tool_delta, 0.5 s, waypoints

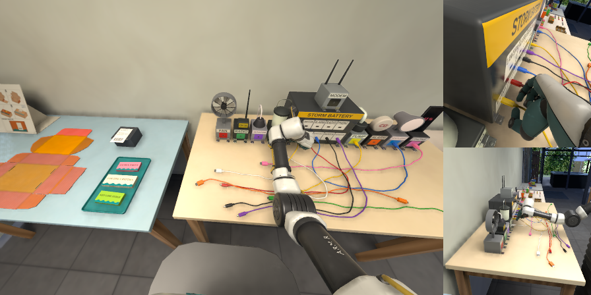R 384 545 535, 2 91 42, 100 1 -5, 5, tips 18 32 106, 18 62 108, 7 44 74, -10 41 65, -21 39 58. Base. Camera 582, 0 74 68, 100 1 0

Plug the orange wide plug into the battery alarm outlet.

R482499452500500500499t500501500i500500500m500500500r500499501l500500501 B500500500
